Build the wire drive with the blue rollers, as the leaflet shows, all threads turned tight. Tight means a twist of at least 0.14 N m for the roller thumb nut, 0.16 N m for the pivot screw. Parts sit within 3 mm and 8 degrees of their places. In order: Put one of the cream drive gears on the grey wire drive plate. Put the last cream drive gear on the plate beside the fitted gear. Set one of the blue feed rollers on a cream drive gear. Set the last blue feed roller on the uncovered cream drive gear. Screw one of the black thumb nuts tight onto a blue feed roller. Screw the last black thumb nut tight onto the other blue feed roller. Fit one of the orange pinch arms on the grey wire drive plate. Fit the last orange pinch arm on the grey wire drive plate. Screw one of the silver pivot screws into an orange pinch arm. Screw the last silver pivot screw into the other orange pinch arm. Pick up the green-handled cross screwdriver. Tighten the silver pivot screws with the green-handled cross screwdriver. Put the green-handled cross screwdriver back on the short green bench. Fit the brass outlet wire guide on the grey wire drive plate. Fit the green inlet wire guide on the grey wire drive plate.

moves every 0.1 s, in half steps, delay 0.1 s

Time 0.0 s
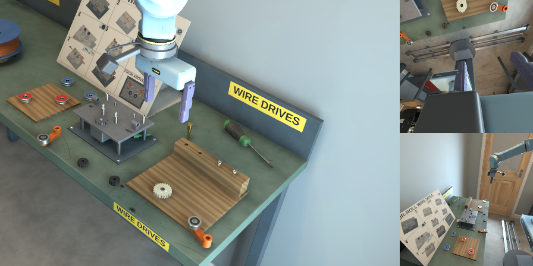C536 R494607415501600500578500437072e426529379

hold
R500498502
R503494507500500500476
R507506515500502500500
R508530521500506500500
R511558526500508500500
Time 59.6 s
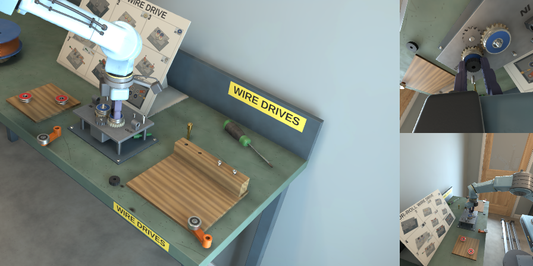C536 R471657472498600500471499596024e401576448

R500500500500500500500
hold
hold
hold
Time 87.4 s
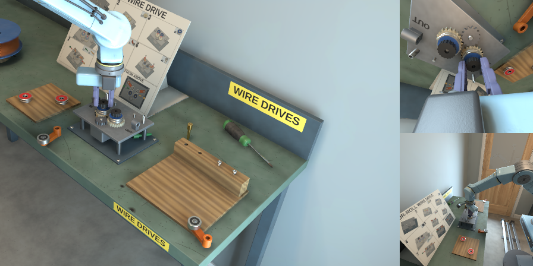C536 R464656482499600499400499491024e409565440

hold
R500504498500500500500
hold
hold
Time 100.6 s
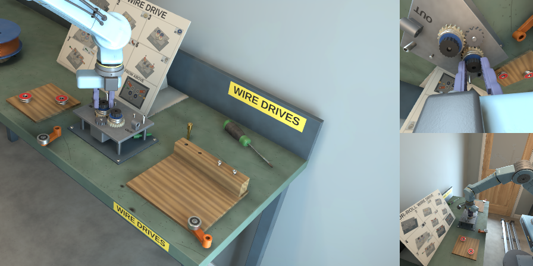C536 R464657483499600499404499471024e411564439

R495502487498620498500
R493502487498620498500
R492502489498612498500
R492502491496594499500
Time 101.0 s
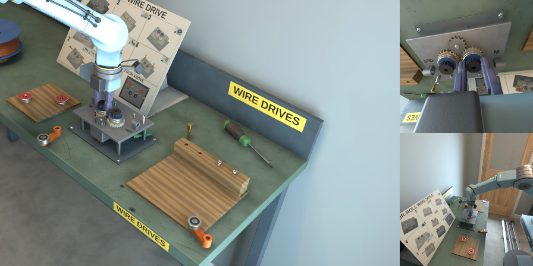C536 R463657480498600500424499565024e402569444

R495502495498564498500
R497502496498532498500
hold
hold
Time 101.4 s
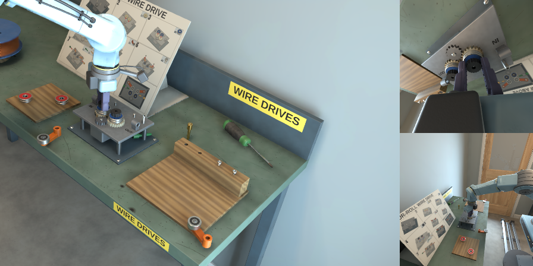C536 R462657480498600500454500589024e397573447

R502502498498500500510
R502502498498500500508
hold
hold
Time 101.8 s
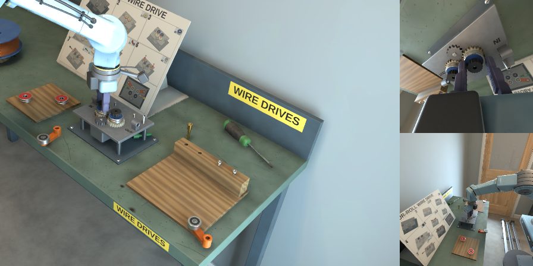C536 R463657479498600499454500589032e397573447

R500500500500498498500
R504500499500474500500
R508500499502444502500
R511500504502416502500
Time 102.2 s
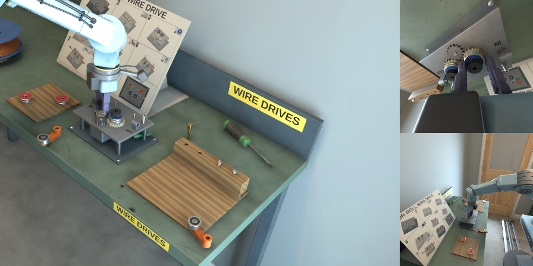C536 R463658479499600499443500582032e397573447

R510500510502394502500
R507500515502384502500
R505498513502382502500
R501498516502382502500
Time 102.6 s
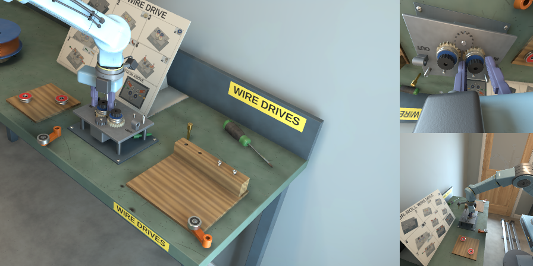C536 R465658481499600499401499517032e406567442

R499500516502384502500
R495500515500384502500
R490500512500382502500
R488500510502382502500
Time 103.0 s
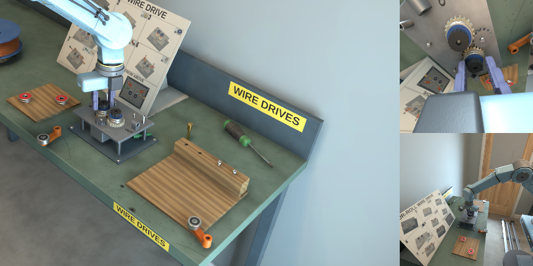C536 R464658484499600499418499443032e414564438

R487498508502384502500
R485500505502384502500
R484500501502384502500
R483500497502382502500
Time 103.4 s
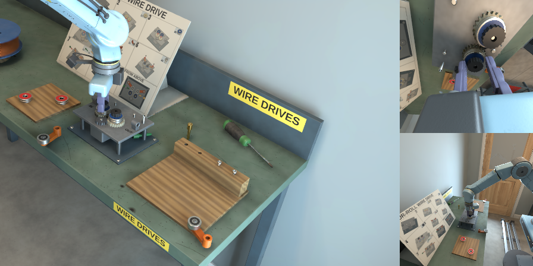C536 R461658486499600499503499400032e421561433

R485500495500384502500
R486498492500382502500
R490498488502382502500
R491500485502382502500
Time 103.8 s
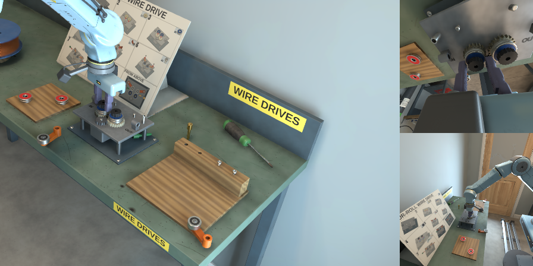C536 R458657485499600499579500439032e427559428

R495500485502382502500
R499500486502384502500
R501498486502384502500
R503500485502386502500
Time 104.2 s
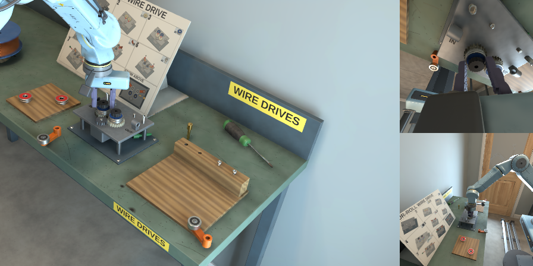C536 R457657482499600499599501512032e435557422

R508500486502388502500
R510500490502404502500
R509500494502420502500
R506500499500450502500
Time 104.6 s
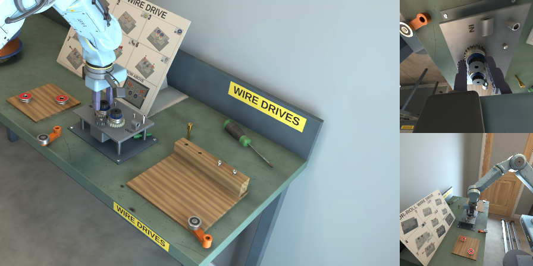C536 R459657479499600499554501584032e442557417

R503500504500482500468
hold
R500500502
hold
